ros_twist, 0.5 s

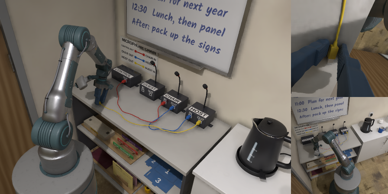R 445 252 775, -29 -1 -96, -96 -3 29, 23. Base. Camera -264 -744 1663, 62 53 -57, 67 -74 3

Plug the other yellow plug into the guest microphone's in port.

twist: {linear: {x: 0.000, y: 0.001, z: 0.003}, angular: {x: 0.00, y: 0.00, z: 0.00}}
gripper: {position: 0.000}
cmd_vel: {linear: {x: 0.000, y: 0.000}, angular: {z: 0.000}}
